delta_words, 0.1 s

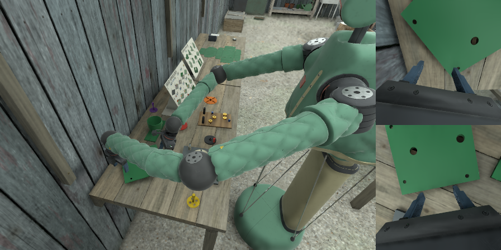R -131 885 767, -32 94 -12, -36 0 93, 70. L -341 866 651, 1 100 2, 87 0 -49, 70. Base. Camera 944, 1 66 75, 100 -2 0

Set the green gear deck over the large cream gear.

R right 0 L left 10 up 1 away 4 tipaway 1 cw 16 tipright 1
